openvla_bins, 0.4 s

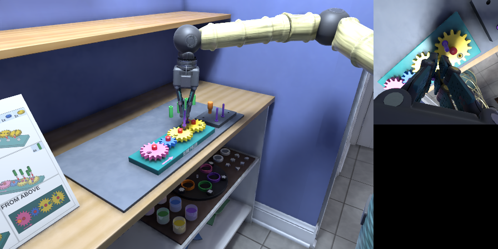R -6 -48 926, -4 91 41, 100 5 -1, 7. Base. Camera 491, 0 -89 -45

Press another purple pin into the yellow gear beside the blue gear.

128 133 130 128 128 128 0 128 128 128
